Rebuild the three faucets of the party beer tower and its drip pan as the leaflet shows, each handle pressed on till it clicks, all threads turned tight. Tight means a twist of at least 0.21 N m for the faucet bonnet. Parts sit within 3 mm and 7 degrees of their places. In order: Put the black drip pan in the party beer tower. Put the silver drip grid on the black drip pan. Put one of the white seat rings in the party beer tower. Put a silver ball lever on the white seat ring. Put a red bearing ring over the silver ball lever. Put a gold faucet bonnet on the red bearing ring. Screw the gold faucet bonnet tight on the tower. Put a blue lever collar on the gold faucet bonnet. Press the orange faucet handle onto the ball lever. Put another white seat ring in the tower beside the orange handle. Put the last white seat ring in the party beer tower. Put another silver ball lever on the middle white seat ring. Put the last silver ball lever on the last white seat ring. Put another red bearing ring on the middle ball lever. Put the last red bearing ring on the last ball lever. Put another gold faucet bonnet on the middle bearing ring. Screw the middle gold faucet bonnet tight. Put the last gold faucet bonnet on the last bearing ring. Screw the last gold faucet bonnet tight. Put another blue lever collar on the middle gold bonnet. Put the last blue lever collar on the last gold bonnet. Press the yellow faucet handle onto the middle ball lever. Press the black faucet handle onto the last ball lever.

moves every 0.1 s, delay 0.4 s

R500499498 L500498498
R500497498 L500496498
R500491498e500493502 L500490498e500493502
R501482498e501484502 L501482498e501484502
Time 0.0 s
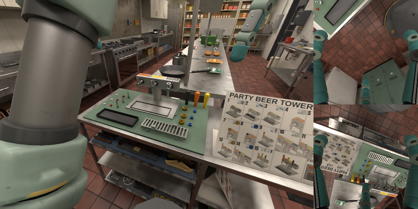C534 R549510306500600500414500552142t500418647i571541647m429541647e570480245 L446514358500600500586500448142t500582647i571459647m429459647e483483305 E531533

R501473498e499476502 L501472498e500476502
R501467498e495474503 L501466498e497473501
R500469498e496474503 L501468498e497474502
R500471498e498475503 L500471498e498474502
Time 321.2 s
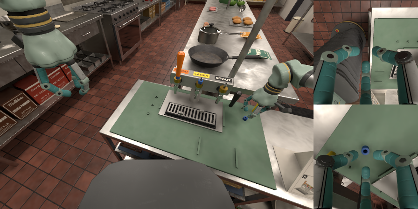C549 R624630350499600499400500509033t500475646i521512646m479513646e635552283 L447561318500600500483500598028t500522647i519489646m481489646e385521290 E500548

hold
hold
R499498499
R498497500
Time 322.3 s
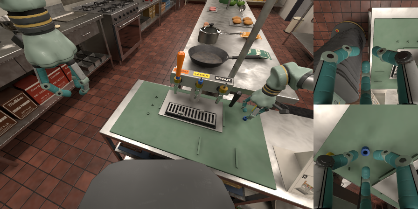C549 R624631351500600500400500509033t500475646i521512646m479513646e635553283 L447561318500600500483500598028t500522647i519489646m481489646e385521290 E500548

R499518500
R499513499
hold
hold
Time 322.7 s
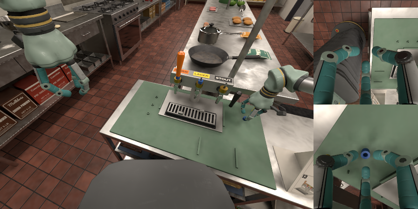C549 R624636351500600500400500509033t500475646i521512646m479513646e635555284 L447561318500600500483500598028t500522647i519489646m481489646e385521290 E500548

hold
R500498499501501500500t500503500i497498500m503498500
R499499499501502500500t500508500i494497500m506496500
R499499499500503500500t500502500i496498499m504497499
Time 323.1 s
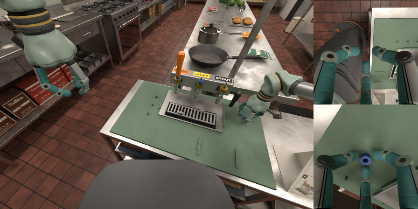C549 R623640351500600500400500509033t500475646i521512646m479513646e634557285 L447561318500600500483500598028t500522647i519489646m481489646e385521290 E500548

R499498499500503500500t500501500i498499500m502499500
R499498499500503500500t500504500i496498500m504498500
R499498499500503500500t500504501i497498501m503498501
R499498499500503499500
R499497499500503499500t500500499i498499499m502499499
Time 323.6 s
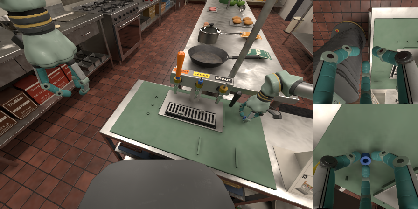C549 R624641351500600500401500511024t500481646i517510646m483510646e634558285 L447561318500600500483500598028t500522647i519489646m481489646e385521290 E500548

R499489499t500504498i494497497m506497497
R499477499t500507496i490494494m510495494
R494459500500499500500t500508497m510495495e501479499 Le501500501
R487445501m509495495e499472500
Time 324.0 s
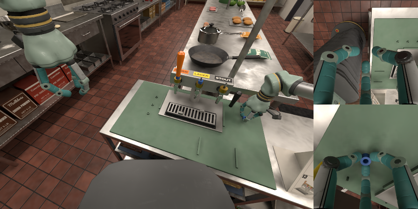C549 R624640351500600500401500515019t500483647i515509647m485509647e634558285 L447561318500600500483500598028t500522647i519489646m481489646e385521290 E500548

R479436502500498500500t500507497
R473434502
R469435503500498500500
R467436503
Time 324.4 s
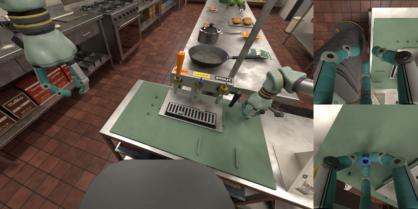C549 R623634351500600500401500516016t500484646i514508646m486508646e635554284 L447561318500600500483500598028t500522647i519489646m481489646e385521290 E500548

R466437504500498500500
R464439504
R461441505499498500500
R457443505
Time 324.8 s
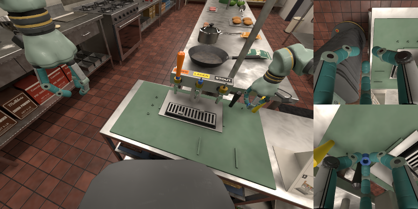C549 R615613352500600501401500514016t500484646i514508646m487508646e634544284 L447561318500600500483500598028t500522647i519489646m481489646e385521290 E500548

R453447506499498500500
R449454506
R449472506e470480522
R452490505500499500500e474491521
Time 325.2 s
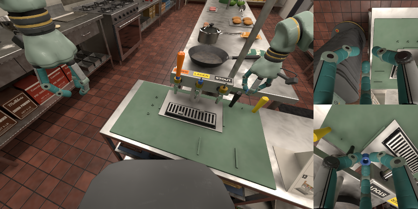C549 R603592354500600501401500512016t500484646i514508646m487508646e629534288 L447561318500600500483500598028t500522647i519489646m481489646e385521290 E500548

R467506503e483501516
R483513501e493508510
R496511500e499508504
R501506499e500505502
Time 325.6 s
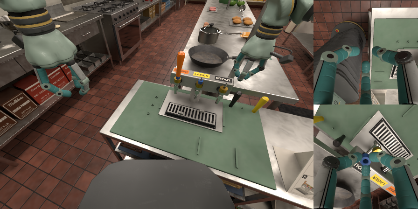C549 R587577356500600500401500510016t500484646i514508646m487508646e620524295 L447561318500600500483500598028t500522647i519489646m481489646e385521290 E500548

hold
Rm508494496
hold
hold
